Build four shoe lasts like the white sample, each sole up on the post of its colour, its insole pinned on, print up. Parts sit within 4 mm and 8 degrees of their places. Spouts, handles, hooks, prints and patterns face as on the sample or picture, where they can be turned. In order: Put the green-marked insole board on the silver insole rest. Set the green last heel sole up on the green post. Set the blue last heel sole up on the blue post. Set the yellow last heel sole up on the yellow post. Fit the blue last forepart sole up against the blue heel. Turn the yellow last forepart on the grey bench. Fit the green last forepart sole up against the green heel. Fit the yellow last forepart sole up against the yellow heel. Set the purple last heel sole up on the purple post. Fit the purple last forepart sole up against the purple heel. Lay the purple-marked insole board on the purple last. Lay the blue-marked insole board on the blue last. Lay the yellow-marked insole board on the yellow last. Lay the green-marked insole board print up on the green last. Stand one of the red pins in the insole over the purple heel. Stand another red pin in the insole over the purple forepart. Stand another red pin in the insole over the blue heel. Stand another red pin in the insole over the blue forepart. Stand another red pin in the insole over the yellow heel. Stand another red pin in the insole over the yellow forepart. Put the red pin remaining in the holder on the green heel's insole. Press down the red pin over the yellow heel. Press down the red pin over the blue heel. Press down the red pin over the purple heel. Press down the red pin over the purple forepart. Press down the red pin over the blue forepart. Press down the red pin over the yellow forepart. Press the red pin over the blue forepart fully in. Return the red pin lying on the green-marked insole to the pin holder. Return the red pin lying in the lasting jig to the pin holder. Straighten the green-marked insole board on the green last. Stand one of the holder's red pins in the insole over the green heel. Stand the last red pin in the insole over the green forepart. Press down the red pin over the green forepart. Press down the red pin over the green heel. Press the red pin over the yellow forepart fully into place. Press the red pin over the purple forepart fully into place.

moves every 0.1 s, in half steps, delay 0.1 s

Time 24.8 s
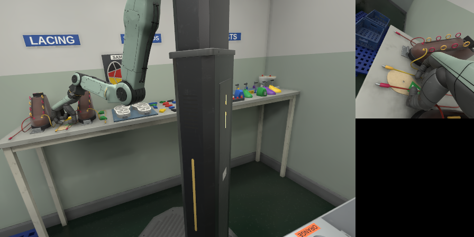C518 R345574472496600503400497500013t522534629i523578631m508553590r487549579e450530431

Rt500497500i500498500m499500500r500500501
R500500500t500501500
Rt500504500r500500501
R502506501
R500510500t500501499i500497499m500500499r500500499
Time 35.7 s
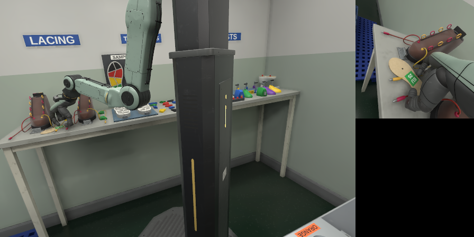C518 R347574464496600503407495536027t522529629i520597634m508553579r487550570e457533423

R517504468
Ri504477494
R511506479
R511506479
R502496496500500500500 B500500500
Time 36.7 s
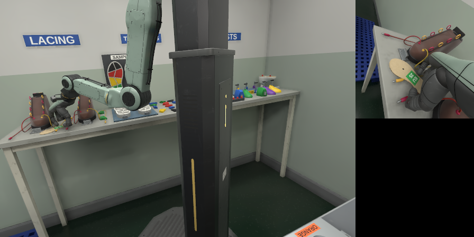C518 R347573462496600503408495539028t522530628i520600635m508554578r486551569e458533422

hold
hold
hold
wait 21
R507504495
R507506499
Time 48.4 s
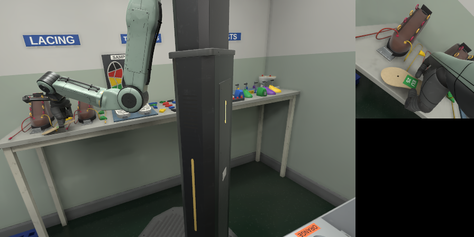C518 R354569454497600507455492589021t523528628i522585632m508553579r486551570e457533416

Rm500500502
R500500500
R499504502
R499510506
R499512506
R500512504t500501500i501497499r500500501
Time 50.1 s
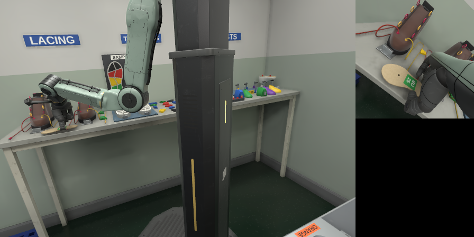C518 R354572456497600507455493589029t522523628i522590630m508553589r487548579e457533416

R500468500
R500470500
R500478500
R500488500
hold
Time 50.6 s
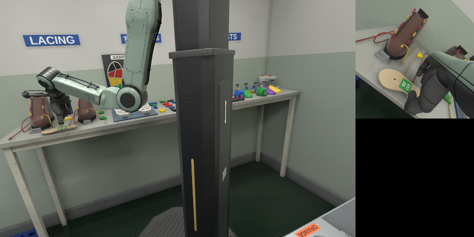C518 R354564455497600507455493589029t522523628i522590630m508553590r487548579e456533417

hold
Ri500500501
Rt500498505i500504507m500500505
Rt500489515i501515517m499505526
Rt502476519i504527518m498531550
Rt500469513i505525511m500560551
Rt499476504i507516502m502564530
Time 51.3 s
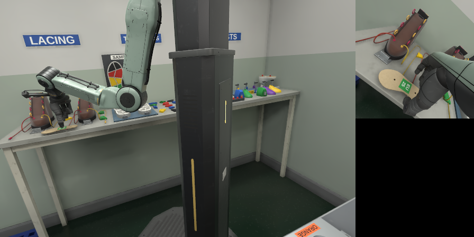C518 R354564455497600507455493589067t523505647i524614650m506569632r487548579e455533417

Rt497489499i506507499
Rt497496499m501519500
hold
Ri500501500
Ri500499500
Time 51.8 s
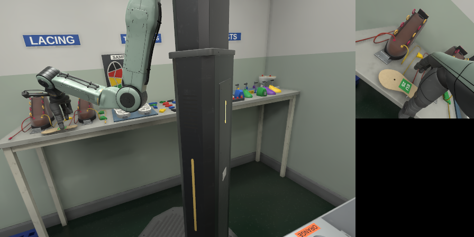C518 R354564455497600507455493589115t520487647i531625649m508626650r487548579e455533417

R500502500t500504501i500494501m500496500
R499508497499502497500t500507502i500491501m500493500
R499512497498504495500t500510501i500492499m500490500
R496512498499506493500t500511500m500489500
R496512498499506493500t500510500i500495499m500489500
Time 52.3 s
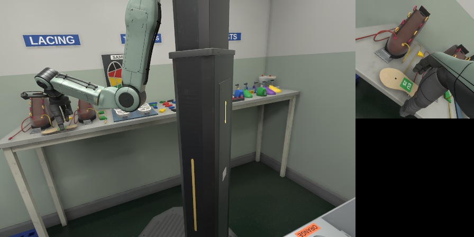C518 R354566455500600506456495590099t520496649i530612651m508617650r487548579e454533417

R497512496498504495500t500509500i500493500m500489500
R499512497498504495500t500509500i500491500m500490500
R499512497498504495500t500510500i500490500m500489500
R497512496t500510500i500490500m500489500
R498510499t500510500i500490500m500495500
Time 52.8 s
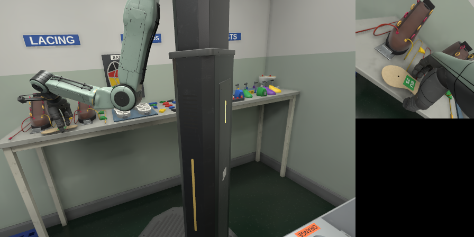C518 R353570454506600505460498592070t520511649i530600650m508599650r487548579e450531417

R500506500500502500500t500508500i500496500m500495500
Rt500502500i500496500
Rt500498500i500499500m500499500
Rt500505499i500495499m500497499r500500499
Rt500508499i500494499m500496499r500500497
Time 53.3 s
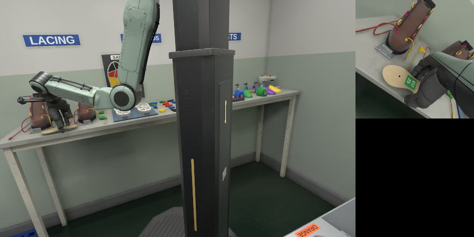C518 R353571454505600505461498592057t520518649i530594650m508593650r487548579e450531417

Rt500509499i500494499m500495499
Rt500505500i500498500m500499500r500501497
hold
Rr500501498
Rr500500498
Rt500504499r500500498
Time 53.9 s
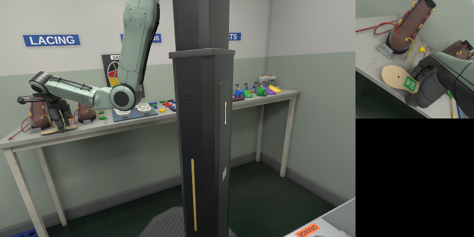C518 R353571454506600504461498592049t520521649i530589649m508590649r487550574e450531417

Rr500500498
hold
Rr500501499
Rr500501499
hold
Rr500500499
hold
R499502502
R499500502500504500500
R497500501500506500500
R497500501503508499500r500500499
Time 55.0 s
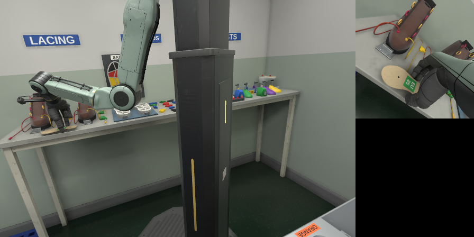C518 R353571454506600504462498593049t519521648i530589649m508590649r487550571e449531417

R498500499
R498500499500502500500t501506500i500497500m500497500
Rt501505500i500496500m500496500
Rt501505500i500496500m500496500r500501498
Rt501505500i500496500m500496500
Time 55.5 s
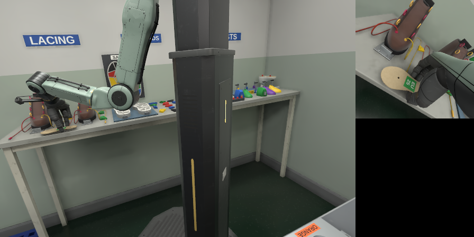C518 R353570454506600504466498594043t519526648i531588650m508587649r487550570e448531417

Rt501506499i500495499r500501498
Rt501507499
Ri499495499m500497499
hold
hold
R500492500
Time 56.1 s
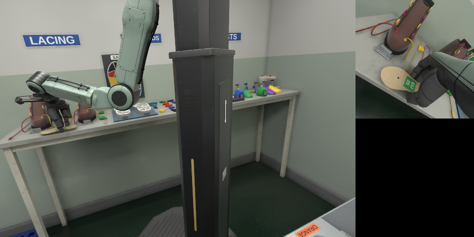C518 R353570454506600504466498594041t519526648i531586650m508586649r487551568e448531417

R499484502
R495476509
R493470517t500503500i500498500m500497500
R493472517i500498500
R495484509t499498501i501501501m500500501r500497512
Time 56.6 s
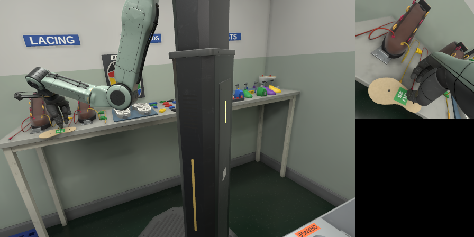C518 R352566455506600504466498594031t520532648i530582649m508583649r487551568e446530417

R498494504t499501501i501498501m500497501
Rt499502501
Rt500504500i500495500m500495500
Rt500505500i500495500m500495500
Rt500504500i500495500m500495500
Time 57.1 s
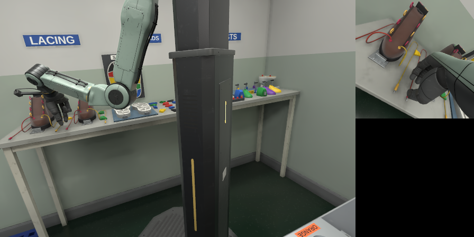C518 R351563457506600504465498594026t519534649i531579650m508579650r487548580e445530418

Rt500504500i500495500m500495500
Rt500504500i500495500m500495500
Rt500504500i500495500m500495500
Rt500504500i500495500m500495500
Rt500504500i500494500m500495500
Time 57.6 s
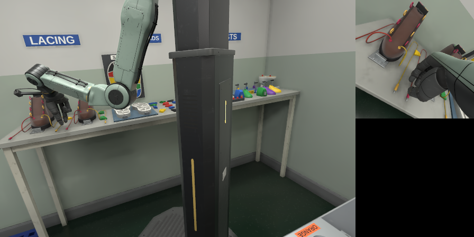C518 R351563457506600505466498594010t520541649i531571650m508570650r487548580e445530418

Rt500504500i500494500m500495500
Rt500504500i500494500m500495500
Ri500497500
Rt499493502i500511503m500494495
Rt499474504i498534504m498485477
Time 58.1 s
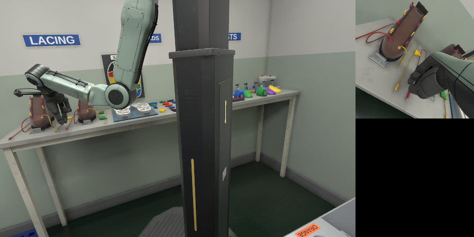C518 R351563457506600504466498594000t520547649i531563650m508562650r487548580e445530418

Rt499454501i495548501m499486456
Rt501453497i492542497m500496451
Rt501466495i494528495m502505467
Ri493515496
Rt500493498m501502496
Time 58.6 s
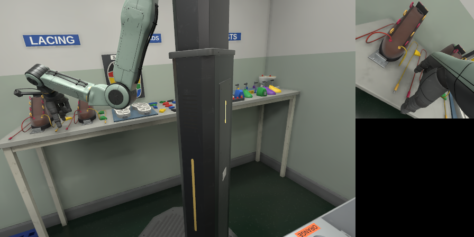C518 R351563457506600504466498594064t519499650i525615652m507549598r487548580e445530418

Rm500501498
hold
R502500492t500508501i500496501
R508502480t500512501i500493501
R519502456499502502500t500513501i500491500
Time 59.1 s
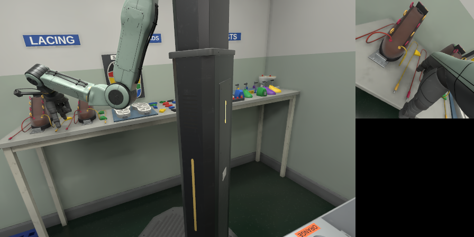C518 R351563457506600504466498594081t520488647i520623649m508553590r487548580e445530417

R528504429500502504500t500511500i500493499
R534506409500504504500t500511500
R538506402498504504500t500510498i500495499
R539510399498504504500t500510493i500493500
R539516399498504504500t501511485i499490496
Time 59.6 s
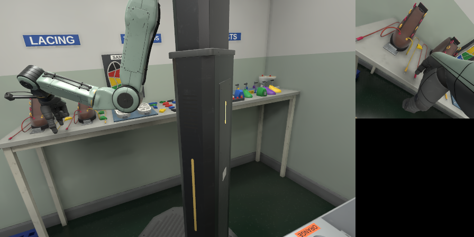C518 R359564437502600504468497595052t520509648i520608650m508553590r487548580e454532412

R537532404t502510483i500490490
R532554417499502502500t501504490i501490485
R525576434t501503494i502494491
R519586451t500506497i500499508m500500498r500500499
R513576466t500501498i499503504m500499500r500499500
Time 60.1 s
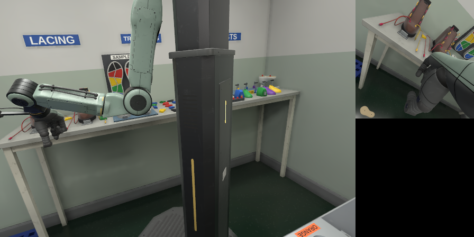C518 R368576413499600505471495595031t522522630i521592636m508553590r487548580e462534408

R508552480t499499501i500498494m500500501r500500501
R506528489t500504502i501490493m500500499r500500499
R503510495497500501500t501514499i503482494m500500496r500500496
Rt502520494i503479494
Ri502486494m500500496r500500496
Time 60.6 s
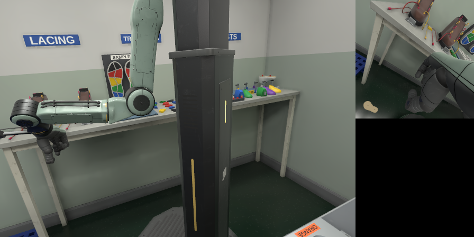C518 R370589407500600504471496596019t522529630i522583636m508553588r487548578e464534407

Rt500493501i500508497m500500503r500500503
Rt499484503i498516499m500500503
R500502500t499482503i498517500
R500508500m500500502e500508500
R500516500e500518500
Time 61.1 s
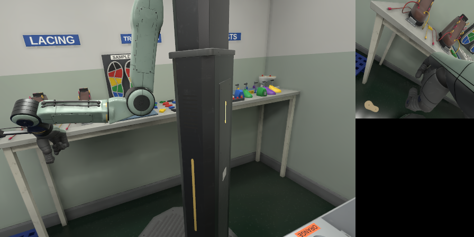C518 R370589407499600503471497596022t522527628i522586630m508552588r487548579e464534408

R500522500t500498500e500524500
R500526500e500528500
R500532500e500534500
R500538500e500538500
R500544500e500540500
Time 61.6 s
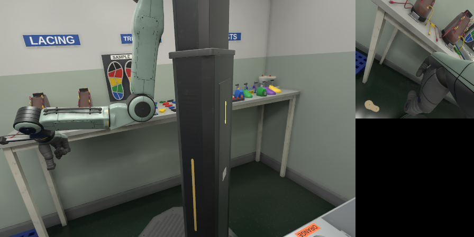C518 R370596407499600503471497596029t522523628i522589631m508552589r487548579e464541408

R500550500e500540500
R500548500e500540500
R500542500e500540500
R500538500e500540500
R500538500e500540500
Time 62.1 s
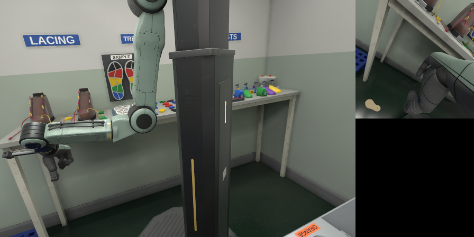C518 R370609407500600503471497596029t522523628i522589631m508552589r487548579e464552408

R499540502e500540500
R499540502e500540500
R500538500e500540500
R500540500e500540500
R500540500e500540500
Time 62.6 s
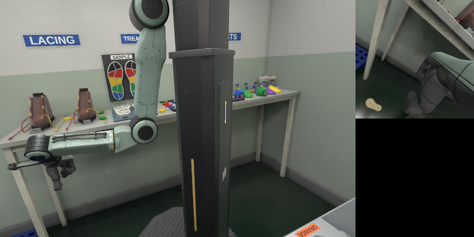C518 R370619407500600503471497596029t522523628i522589631m508552589r487548579e464564408

R500540500e500540500
R500540500e500540500
R500538500e500540500
R500538500e500540500
R500538500e500540500
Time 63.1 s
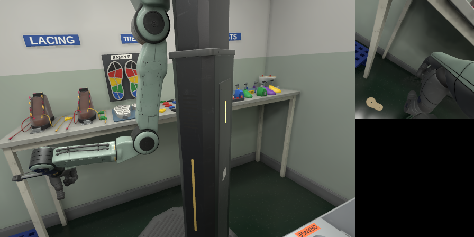C518 R370631407500600503471497596029t522523628i522589631m508552589r487548579e464575408

R500542500e500540500
R500542500e500540500
R500538500e500540500
R500538500e500540500
R502538501e500540500
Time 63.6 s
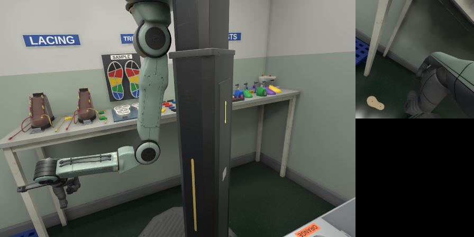C518 R370642407500600503471497596029t522523628i522589631m508552589r487548579e464586408

R502538501e500540500
R500542500e500540500
R500540500e498540499
R500538500e498540499
R500540500e500540500
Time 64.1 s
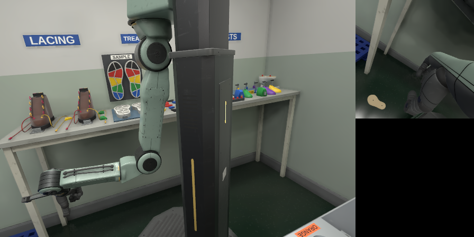C518 R370653407500600503471497596029t522523628i522589631m508552589r487548579e464597408

R500538500e500540500
R500538500e500540500
R500540500e500540500
R500542500e500540500
R500538500e500540500
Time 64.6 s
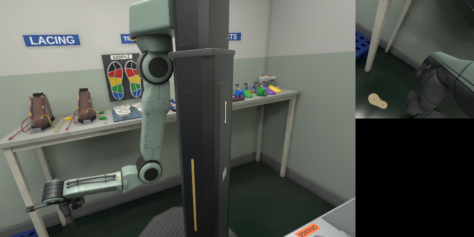C518 R370663407499600503471497596029t522523628i522589631m508552589r487548579e464608408

R500538500e500540500
R500540500e500540500
R500540500e500540500
R500540500e500540500
R500540500e500540500
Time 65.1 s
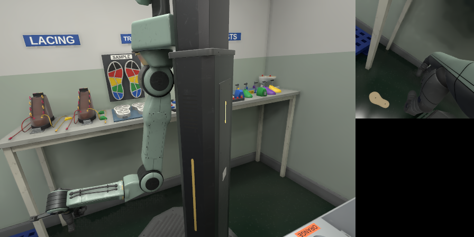C518 R370675407500600503471497596029t522523628i522589631m508552589r487548579e464619408

R500540500e500540500
R500536500e500540500
R500532500e500540500
R500526500e500538500
R500520500e500528500
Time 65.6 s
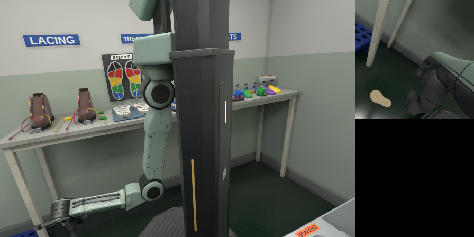C518 R370685407499600503471497596029t522523628i522589631m508552589r487548579e464630408

R500514500e500516500
R500508500
hold
hold
R500504500
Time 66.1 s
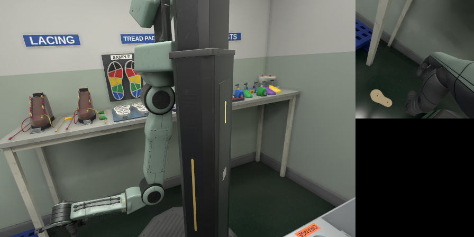C518 R370688407499600503471497596029t522523628i522589631m508552589r487548579e464634408

R500512500e500512500
R500524500e500526500
R500536500e500538500
R500546500e500542500
R500554500e500542500
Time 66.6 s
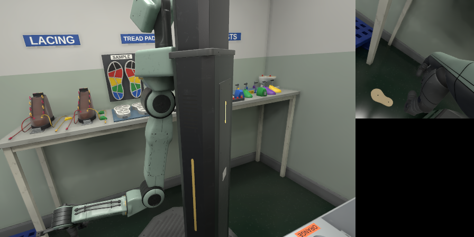C518 R370694407500600503471497596029t522523628i522589631m508552589r487548579e464639408

R500548500e500540500
R500540500e500540500
R500538500e500540500
R500540500e500540500
R500542500e500540500
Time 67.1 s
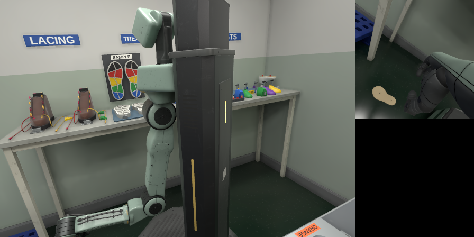C518 R370706407499600503471497596029t522523628i522589631m508552589r487548579e464651408

R500542500e500540500
R500540500e500540500
R500538500e500540500
R500536500e500540500
R500540500e500540500
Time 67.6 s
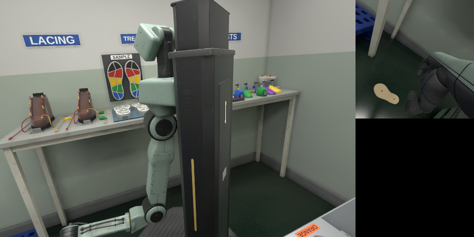C518 R370717407500600503471497596029t522523628i522589631m508552589r487548579e464662408

R500542500e500540500
R500538500e500540500
R500532500e500540500
R500524500e500538500
R500514500e500522500
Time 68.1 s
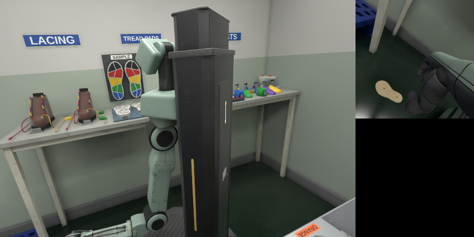C518 R370728407499600503471497596029t522523628i522589631m508552589r487548579e464673408

hold
hold
hold
hold
R500504500
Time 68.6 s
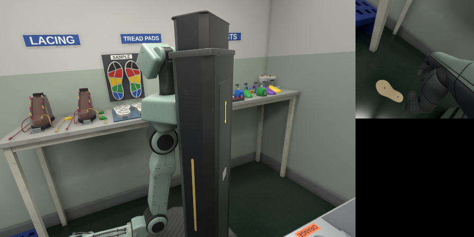C518 R370730407499600503471497596029t522523628i522589631m508552589r487548579e464676408

R501514503
R500526504
R499546506
R496560507
R496566507
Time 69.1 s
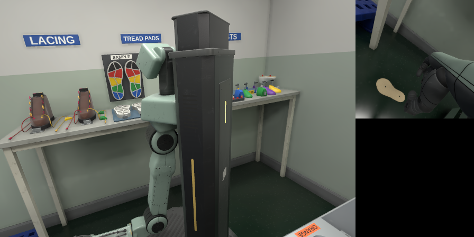C518 R370738408500600503471497596029t522523628i522589631m508552589r487548579e464676408

R496566507500500500500
R498566508
R498566508
R497566510
R495566509
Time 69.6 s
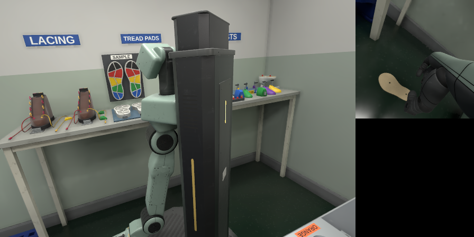C518 R369754410500600504471497596029t522523628i522589631m508552589r487548579e460675407

R496566507
R498562508
R497548505
R498532504
R499516502
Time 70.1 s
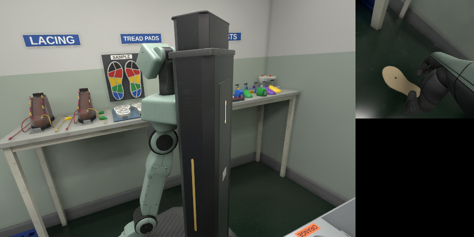C518 R368772412500600504471497596029t522523628i522589631m508552589r487548579e453673405

hold
hold
hold
R500508500
R500518500
R500524500500502500500
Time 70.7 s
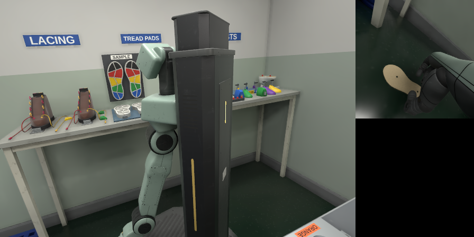C518 R368775413500600503471497596029t522523628i522589631m508552589r487548579e451672404

R500524500
R500520500
R500514500
R501510498
R500508500
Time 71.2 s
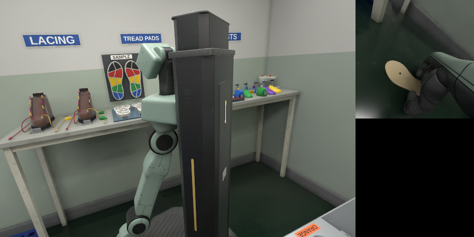C518 R368780413500600504472497596029t522523628i522589631m508552589r487548579e445670403

R500506500
hold
Ri500501500
hold
Rt500502501i500498500
Rt501505500i501495500
R502502501
Rt501505500i501495500
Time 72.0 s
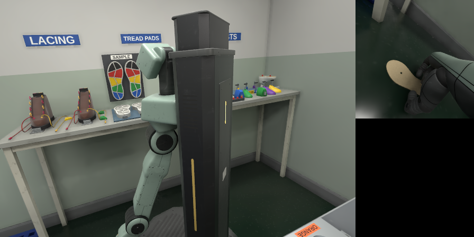C518 R368781412500600503471497596028t521523628i522589630m508552589r487548579e444670402

Ri500495500
Rt500499500i499500500
Rt500501500i500498499m500500499r500500499
Rt500503499i500497498m500500496r500500496
Ri500497499
R502504501i500496499m500500496r500500496
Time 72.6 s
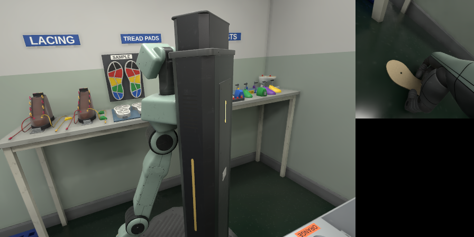C518 R368781412500600503472497596023t522527628i522585630m508552588r487548578e444670402

Ri501495499m500500496r500500497
R502502501m500500496r500500497
Rm500500496r500501497
hold
Rm500501497r500501498
